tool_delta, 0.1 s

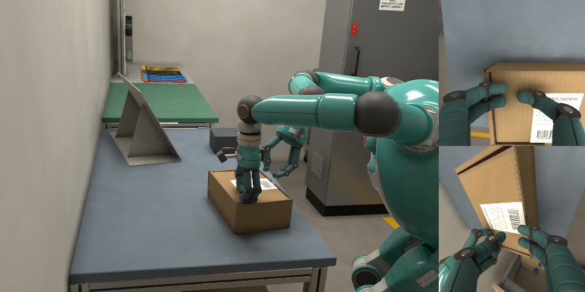R 171 439 1162, -45 82 -37, 85 51 11, 19, tips 0 -19 146, 12 18 147, -12 18 146. L 88 482 1061, -1 100 -1, -27 0 96, 14, tips 0 16 129, 12 -15 130, -12 -15 131. Base. Camera 566, 1 31 95, 100 -5 0

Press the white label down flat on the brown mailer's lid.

R497497504482500497501i500500499m500500500 L499499508500499500506t500504502i500497503m500499501 B500500500
